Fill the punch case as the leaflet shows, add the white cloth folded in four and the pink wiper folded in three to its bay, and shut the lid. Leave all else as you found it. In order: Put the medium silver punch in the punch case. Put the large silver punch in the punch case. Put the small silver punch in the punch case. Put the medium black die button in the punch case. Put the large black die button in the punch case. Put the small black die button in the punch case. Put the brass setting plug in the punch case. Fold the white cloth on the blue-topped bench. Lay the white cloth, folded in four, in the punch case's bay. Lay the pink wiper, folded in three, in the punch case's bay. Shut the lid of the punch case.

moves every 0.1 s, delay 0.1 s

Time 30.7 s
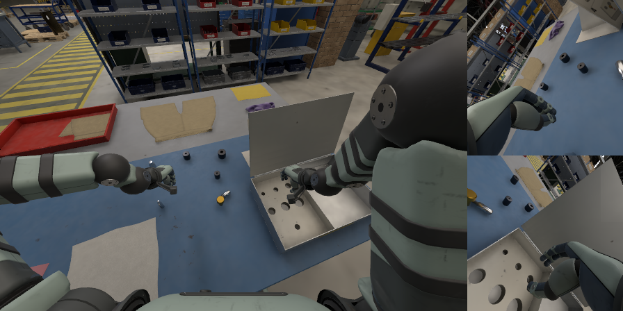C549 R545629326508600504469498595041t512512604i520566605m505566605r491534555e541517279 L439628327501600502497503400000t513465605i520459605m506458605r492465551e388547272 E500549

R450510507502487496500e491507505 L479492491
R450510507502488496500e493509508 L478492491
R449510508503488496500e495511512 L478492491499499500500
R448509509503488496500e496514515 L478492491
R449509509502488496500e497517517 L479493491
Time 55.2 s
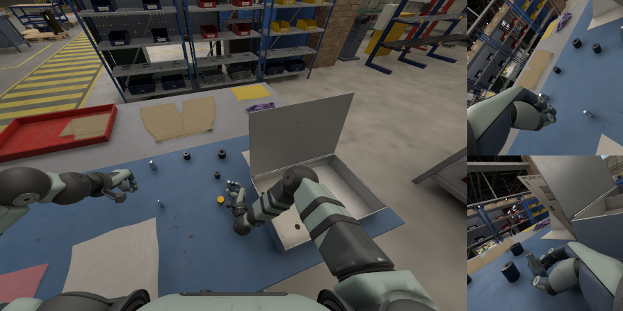C549 R493666344433529568571500570016t513523604i520551605m505552605r491536547e544593306 L412619317500600503500503400000t513465605i520459605m506458605r492465551e372574240 E500549

R501505499
R501505499
R501499498
hold
R501499500
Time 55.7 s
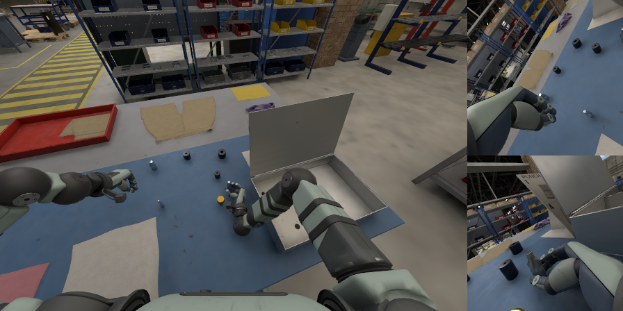C549 R493667345433529568571500570016t514523605i520552605m505551605r491536547e543595306 L412619317500600503500503400000t513465605i520459605m506458605r492465551e372574241 E500549

hold
hold
hold
Rt500516495i499494498m499491496
Rt500507498i500497499m500496498
Rt500499500i500501500m501500500
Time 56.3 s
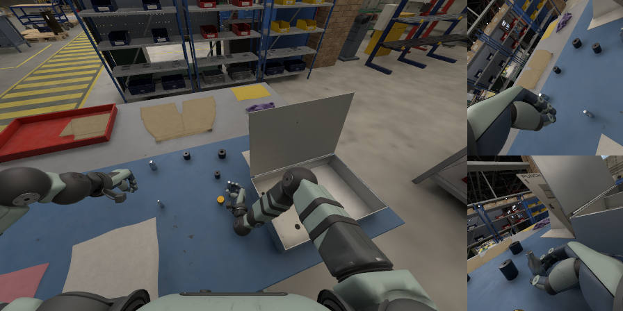C549 R493667344433529568571500570016t514523605i520552605m505551605r491536547e544594306 L412619317500600503500503400000t513465605i520459605m506458605r492465551e372574240 E500549

Rm500501500
Ri500501500m500501500
Rt501500500i500501500m500501500
Rt501498500i500503500m500502500
Rt500495500i500507500m500508500r500500502
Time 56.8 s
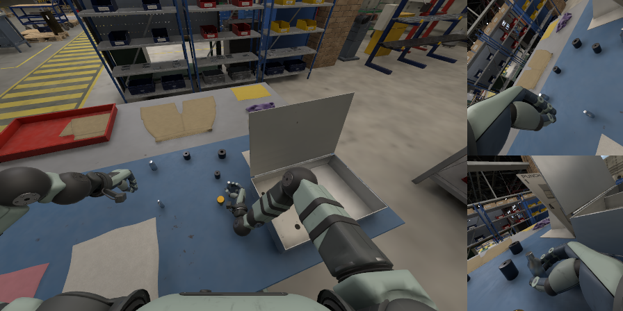C549 R493667344433529568571500570020t514520605i520553605m505553605r491536547e544594306 L412619317500600503500503400000t513465605i520459605m506458605r492465551e372574240 E500549

Rt499492500i500510500m500510500r500499504
Rt499495500r500499504
Rt499498500r500498508
Rt499501500r500500507
Rr500500507
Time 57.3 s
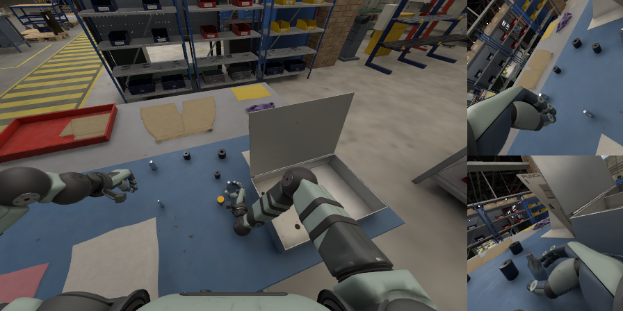C549 R493667344433529568571500570037t513514605i520563605m506563605r491534551e544594306 L412619317500600503500503400000t513465605i520459605m506458605r492465551e372574240 E500549

Rr500500505
hold
hold
Rr501500502
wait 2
Rr500501500
hold
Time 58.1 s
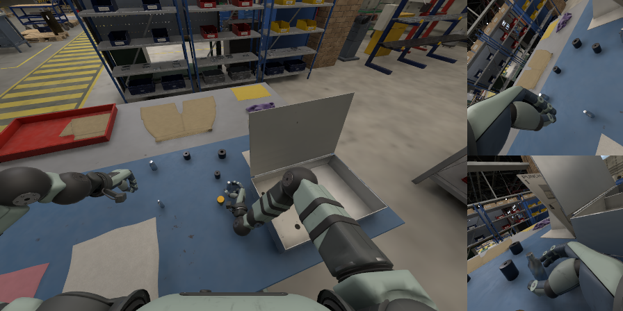C549 R493667344433529568571500570036t513515605i520564605m506564605r492533559e544594306 L412619317500600503500503400000t513465605i520459605m506458605r492465551e372574241 E500549

Rr500501499
Rr500500499
Rr500500498
Rr500501498
Rr500501497
Rr500501497
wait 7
Rr500499501
hold
hold
hold
hold
R500498499t500501500i500499500m500499500
R500485499t500502500i500498500
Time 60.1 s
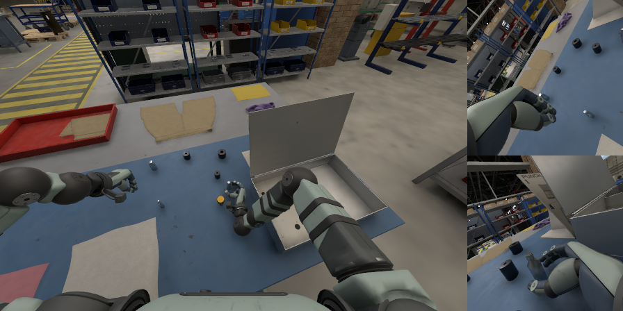C549 R493667344433529568571500571036t513515605i520564605m506564605r491534556e544594306 L412619317500600503500503400000t513465605i520459605m506458605r492465551e372574240 E500549

R501471499
R502459499i500499500m500499500
R502456499500499499500
R501467500499496494500
R501483500497492488500
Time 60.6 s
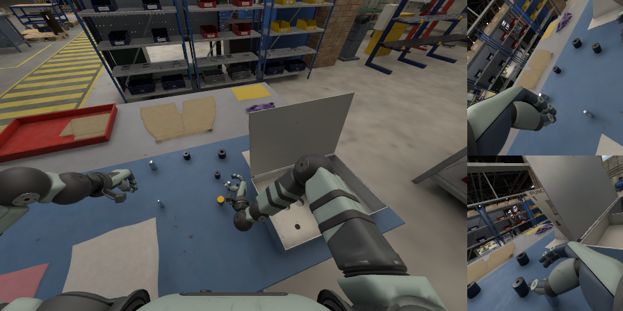C549 R493650344432531567570499571033t513517605i520562605m506562605r492534555e550583308 L412619317500600503500503400000t513465605i520459605m506458605r492465551e372574240 E500549

R501492501497490485500
R501496501496489484500
R501498499496489484500
R501498498496490484500
R499497498496490484500
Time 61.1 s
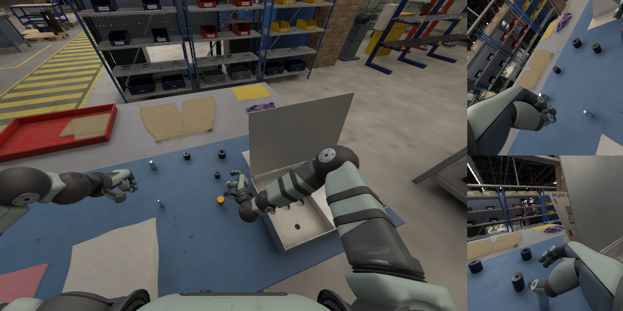C549 R493648344433554551553487584033t513517605i520562605m506562605r492534555e560576308 L412619317500600503500503400000t513465605i520459605m506458605r492465551e372574240 E500549

R499497499496490484500
R500498499495490484500
R500498499495490484500
R500498499496489485500e507502497
R500497500496489485500
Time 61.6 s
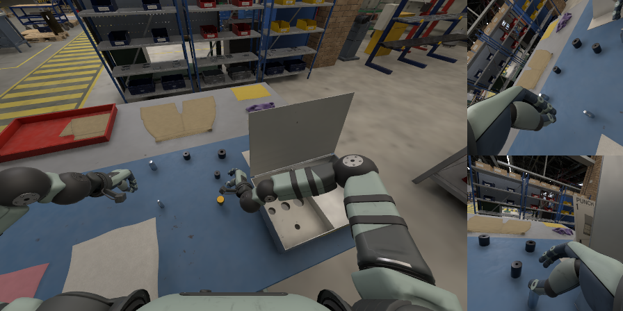C549 R492647344445576534532481593033t513517605i520562605m506562605r492534555e573581305 L412619317500600503500503400000t513465605i520459605m506458605r492465551e371574240 E500549

R500497500496489485500
R500498500495489485500
R500498501495488485500
R500498501496488485500
R501498501496488485500
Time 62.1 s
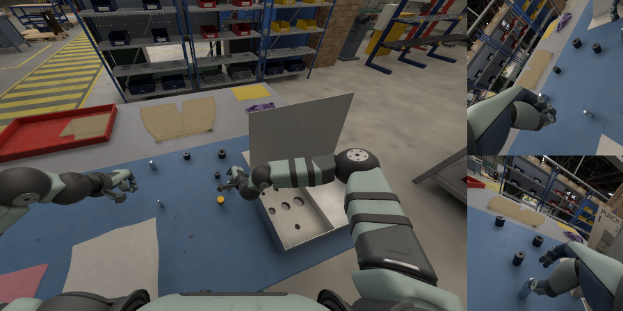C549 R493647344463591517506484599033t513517605i520562605m506562605r492534555e571576306 L412620317500600503500503400000t513465605i520459605m506458605r492465551e372574240 E500549

R500499501496488485500
R499499502496488485500
R499499502496487486500
R499498502497488487500
R498499502497489488500
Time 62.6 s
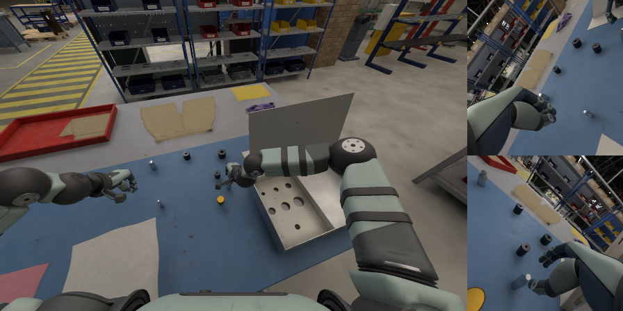C549 R493647345486599504479493598033t513517605i520562605m506562605r492534555e565568307 L412620317500600503500503400000t513465605i520459605m506458605r492465551e372574240 E500549

R498499501498491490500
R500499500499494493500
hold
R501499499
R501500499500500500500
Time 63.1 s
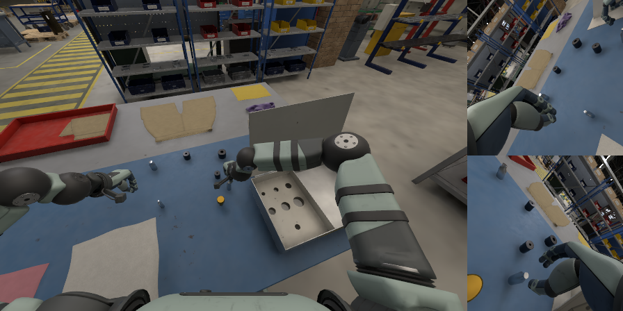C549 R492647345499600501468499595033t513517605i520562605m506562605r492534555e559565307 L412620317500600503500503400000t513465605i520459605m506458605r492465551e372574240 E500549

hold
hold
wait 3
R500510497e500511501
R499521496
R500526497
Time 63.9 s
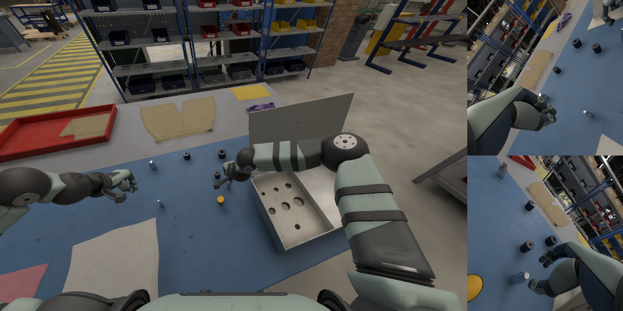C549 R492649345499600501468499595033t513517605i520562605m506562605r492534555e559566308 L412619317500600503500503400000t513465605i520459605m506458605r492465551e372574240 E500549

R500524498
R500522499
R501518499
R501510499
hold
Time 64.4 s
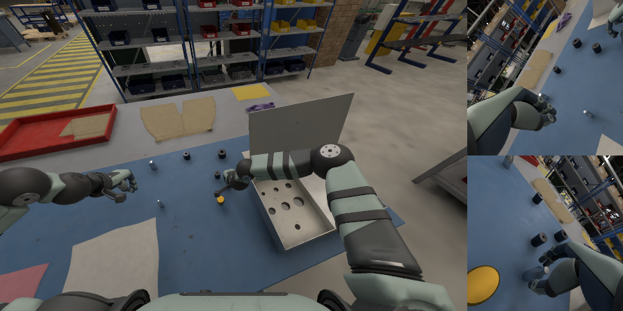C549 R492661344499600501468499595033t513517605i520562605m506562605r492534555e557574308 L412620317500600503500503400000t513465605i520459605m506458605r492465551e372574240 E500549

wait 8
Rt500501500i500499500m500499500
Rt500505500i500496500m500495500
Rt500506500i500495500m500495500
Rt500506500i500495500m500495500
Rt500505500i500495500m500494500
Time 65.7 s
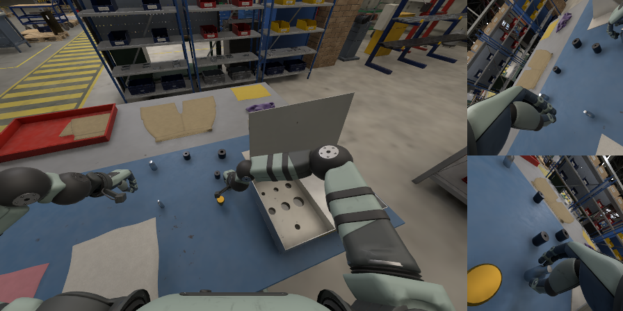C549 R492662344499600501468499595026t513520605i520559605m506558605r492534555e557575309 L412619317500600503500503400000t513465605i520459605m506458605r492465551e372574240 E500549

Rt500505500i500495500m500495500
Rt500506500i500495500m500494500
Rt500500499i500494500m500499500
Rt500504499i500498500m500498499
Rt500510497i499497499m499495498r500500499
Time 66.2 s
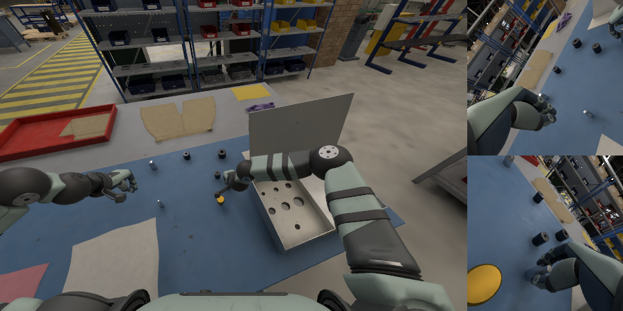C549 R492662345499600501468499595017t513524605i520553606m506554606r492534555e557575309 L412619317500600503500503400000t513465605i520459605m506458605r492465551e372574240 E500549

Rt501517495i499496498m499493497r500500497
Rt501513496i499496498m500495497
Rt501512497
Rt501511497r500500498
Rm500494498r500500498
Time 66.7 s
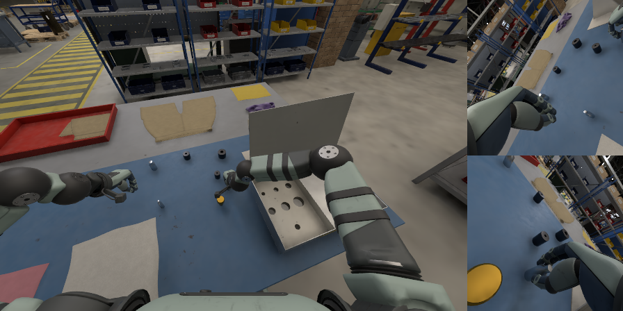C549 R492662344499600501468499595015t513525604i520553605m505554605r492534553e557575309 L412619317500600503500503400000t513465605i520459605m506458605r492465551e372574240 E500549

hold
Rr500500498
hold
hold
Rr500501498
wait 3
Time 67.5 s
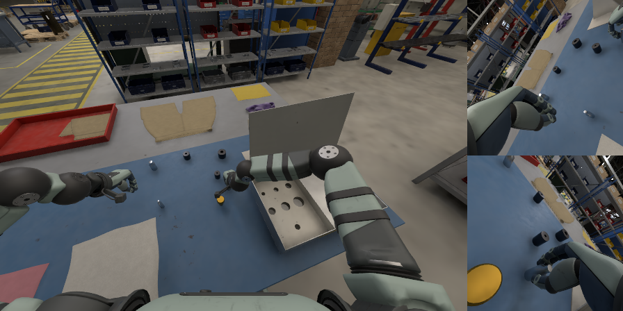C549 R492662344499600501468499595015t513525605i520553605m506554605r492535548e557575308 L412619317500600503500503400000t513465605i520459605m506458605r492465551e372574240 E500549

Rr500501499
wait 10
R501484499
R501469499
R501458499500500500500e505477498
R502455498t501512497i499494498m499493498r500501500
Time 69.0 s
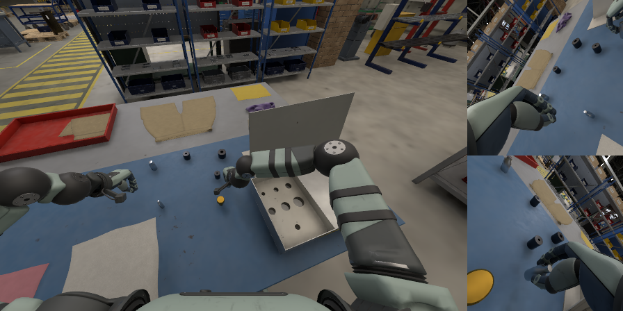C549 R492654344499600501468499595015t513525605i520553605m506554605r492536547e557571308 L412620317500600503500503400000t513465605i520459605m506458605r492465551e372574240 E500549

R504455498500501500500t501514496i499493498m499492497
R508459496500504500500t501515496
R519474491500510500500i499493498
R530488486500516500500
R539496484500519500500
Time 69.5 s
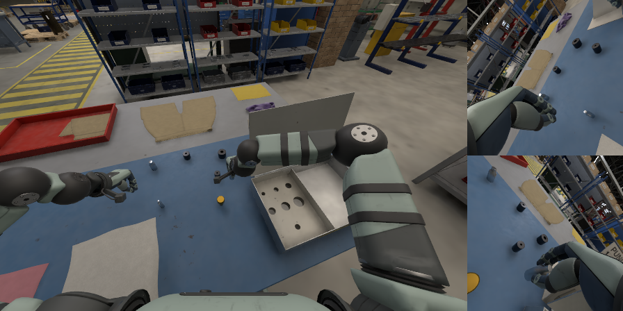C549 R497635342499600501477499597015t513526605i520552605m505553606r492536547e561557306 L412619317500600503500503400000t513465605i520459605m506458605r492465551e372574240 E500549

R543497485500520500500e510485494
R545498490500520500500e507476491
R547497495500520500500e506472488
R547497500499520500500e509480489
R545497505499520500500e509485491
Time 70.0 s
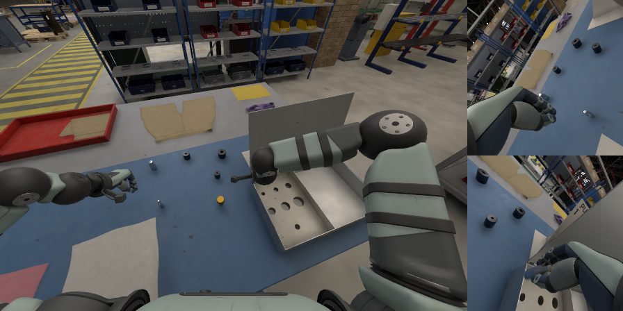C549 R520634337500600501514499599015t513526605i520552605m505553606r492536547e566547302 L412619317500600503500503400000t513465605i520459605m506458605r492465551e372574240 E500549

R545498507500520500500e510490493
R544498506500520500500e512495494
R541500503500519500500e508494494
R535504500500517500500e503495496
R523515499500510500500
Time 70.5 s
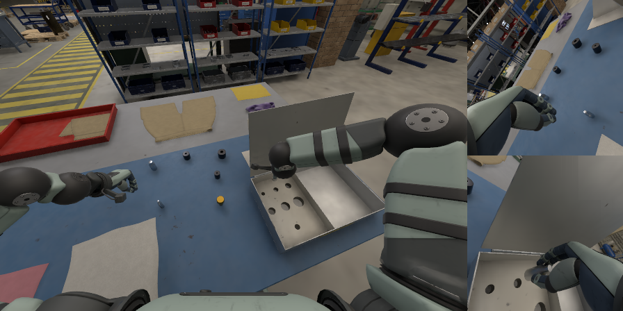C549 R543634341499600500548500588015t513526605i520552605m505553606r492536547e572542297 L411619317500600503500503400000t513465605i520459605m506458605r492465551e371574240 E500549

R511525499500504500500
R505527499
R502523499
R500513498
R500503498
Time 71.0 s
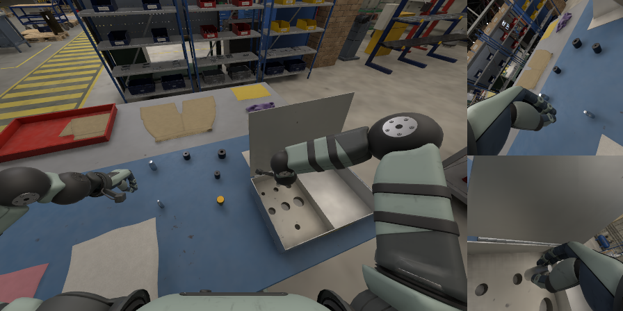C549 R547646340499600500554500584015t513526605i520552605m505553606r492536547e572548300 L411619317500600503500503400000t513465605i520459605m506458605r492465551e371574240 E500549

hold
hold
hold
hold
hold
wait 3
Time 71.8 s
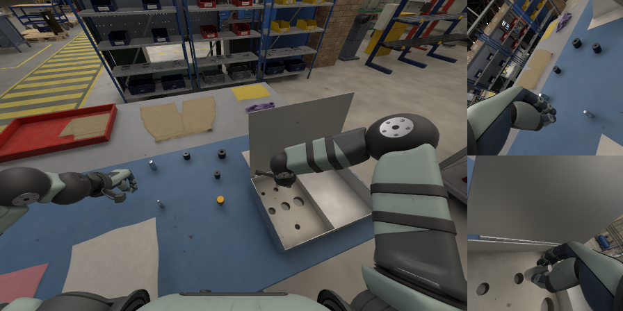C549 R547646340499600500554500584015t513526605i520552605m505553606r492536547e571549301 L411619317500600503500503400000t513465605i520459605m506458605r492465551e371574240 E500549

R501508499
R501517498
R501519498
R500514499
R500507498
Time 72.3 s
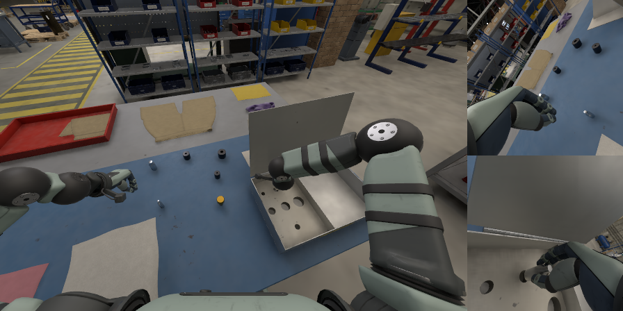C549 R547653340500600500554500584015t513526605i520552605m505553606r492536547e570552302 L412619317500600503500503400000t513465605i520459605m506458605r492465551e371574240 E500549

R501501498
hold
R501499499
hold
R501500499
R501502499
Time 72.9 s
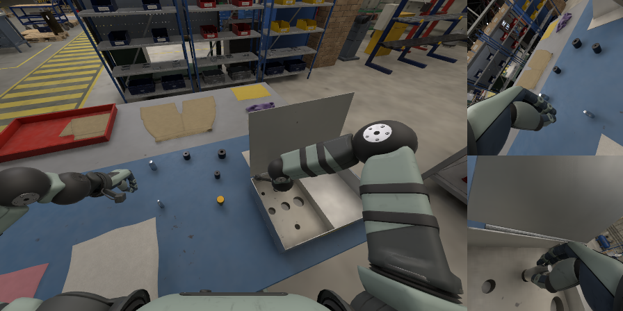C549 R547654340500600500554500584015t513526605i520552605m505553606r492536547e570554303 L412619317500600503500503400000t513465605i520459605m506458605r492465551e371574240 E500549

R500504499
R500505499
R501505499
R501505499
R501505499t500514495i498492497
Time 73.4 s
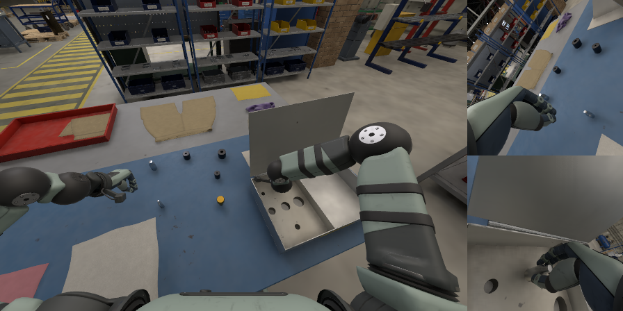C549 R547657340500600500554500584015t513526605i520552605m505553606r492536547e569556304 L412619317500600503500503400000t513465605i520459605m506458605r492465551e371574240 E500549

R501504499
R501504499
R501505499
R501505499
R501505499
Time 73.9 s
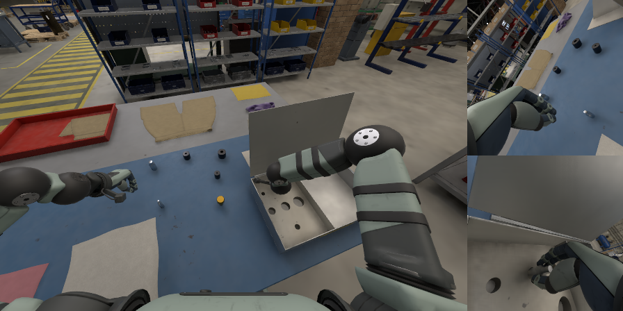C549 R547660340500600500554500584015t512525605i520552605m505553605r492536547e568558305 L412619317500600503500503400000t513465605i520459605m506458605r492465551e371574240 E500549

R501503499
R501501499
hold
hold
Rt501514496i499494498
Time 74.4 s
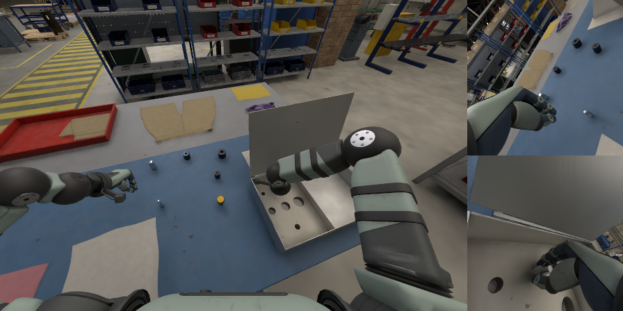C549 R547661340500600500554500584015t512525604i520552605m505553605r492536547e568559305 L412619317500600503500503400000t513465605i520459605m506458605r492465551e372574240 E500549

Rt500506498i500497499m500497499
Rt500499500i500501500m500501500
hold
Rm500501500
Rt500499500i500501500m500501500
Rt500498500i500502500m500502500
Rt500494500i500506500m500506500r500499501
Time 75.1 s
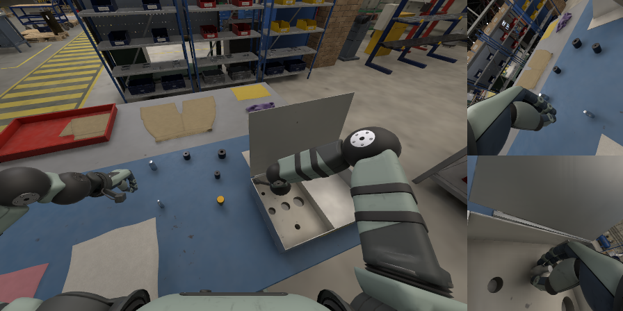C549 R547661340500600500554500584019t512523605i520554605m505555605r492536547e568559305 L412619317500600503500503400000t513465605i520459605m506458605r492465551e371574240 E500549

Rt500494500i500507500m500506500r500499504
Rt500496500r500498506
Rr500498506
Rr500499504
hold
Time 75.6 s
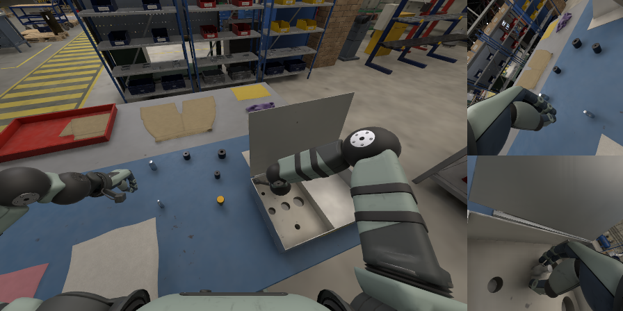C549 R547661340500600500554500584031t512517605i520561605m505561605r492534553e568559305 L412619317500600503500503400000t513465605i520459605m506458605r492465551e371574240 E500549

Rr500500501
Rr500500501
hold
Rm501500500
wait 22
R501498499 L500500501
R501486498 L496503511500498500500t500499499i500499500m500499499r500500501
R501472498e508482493 L492508522500495500500t500509500i501490501m500489500r500501502
R504460497 L489512534500493501500t500518500i500481501m500482500r500501504e506472525
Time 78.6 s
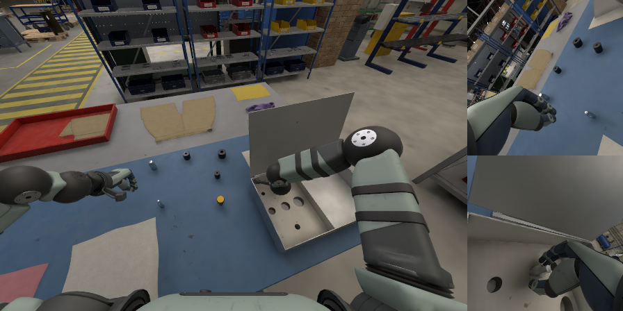C549 R547659340500600500554500584031t512517605i520561605m506561605r492534555e568557305 L411620319500600503501503400000t513465605i521458605m506458605r492465551e372573241 E500549

R509456494500499500500 L487515542501492501500t500520500i501480500m500479500r500501504e510469532
R518459489500494500500 L486516546501492500500i499485499
R527466483500487500500 L484514546501492500500
R536472478500483500500 L485514546501492500500
R541477474500482500500 L485515546501491500500
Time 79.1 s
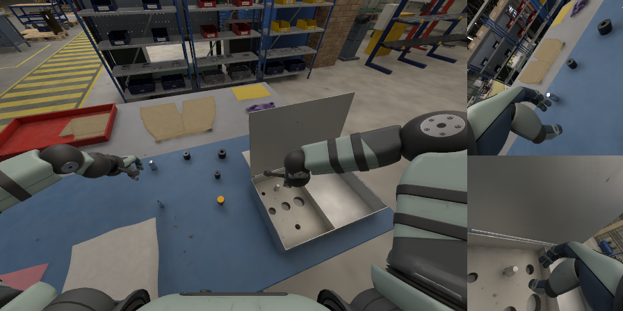C549 R554638336500600500546500589031t512517605i520561605m506561605r492534555e583542293 L404628341500600502515502401037t513485604i520436605m506435605r492467555e378558258 E500549

R543479473500482500500 L485515546501491500500
R542479473500482499500e568530424 L485515546501492500500
R539481475500483499500 L486516541501493500500
R535483477500485500500 L488518535501495500500
R527486481500487500500 L491517526501497500500
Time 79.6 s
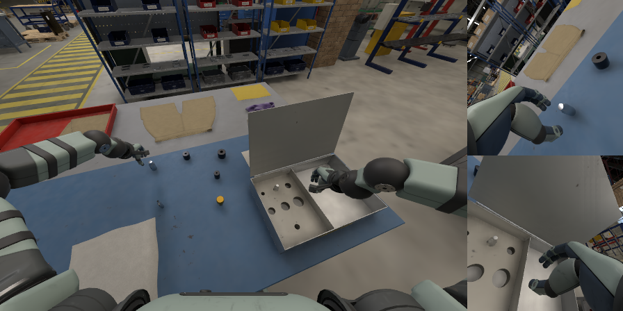C549 R575627323500600501515499599031t512517605i520561605m506561605r492534555e618553256 L395637366501600502529501404039t513486604i520435605m506435605r492467556e390558280 E500549

R520490486500490499500 L493515518
R512494492499495499500 L496509509
L498503502
hold
R500499498
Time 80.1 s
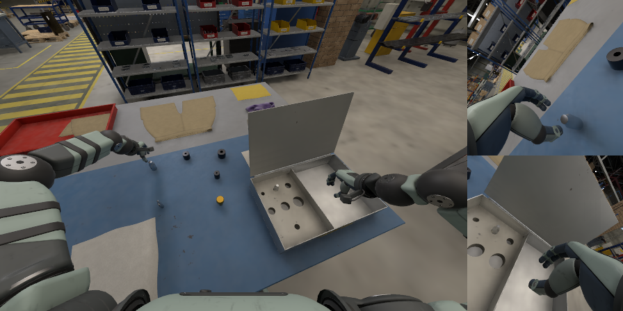C549 R585622318500600500500500600031t512517605i520561605m506561605r492534555e625575241 L392643375501600502531502405039t513486604i520435605m506435605r492467556e396563288 E500549

hold
hold
hold
L500500499
hold
R499499498 L499500499
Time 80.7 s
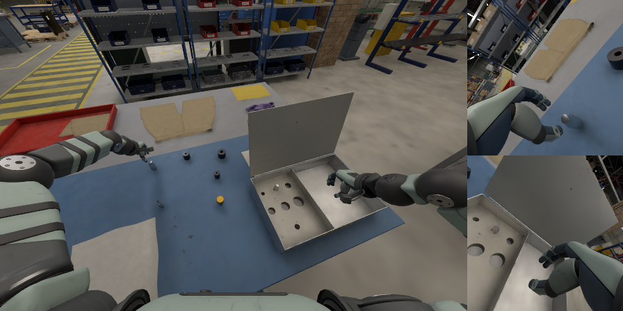C549 R585622318500600500500500600031t512517605i520561605m506561605r492534555e625575241 L392643375501600502532502405039t513486604i520435605m506435605r492467556e396563288 E500549

L498500499
L499500499
hold
hold
L503510499
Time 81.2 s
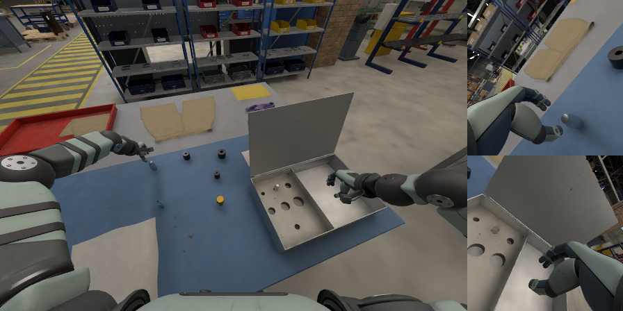C549 R585622317500600500500500600031t512517605i520561605m506561605r492534555e625575242 L392644375501600502532502405039t513486604i520435605m506435605r492467556e396564288 E500549

L505521499
R500500499 L504526499
L502525499
L501522499
L500518499
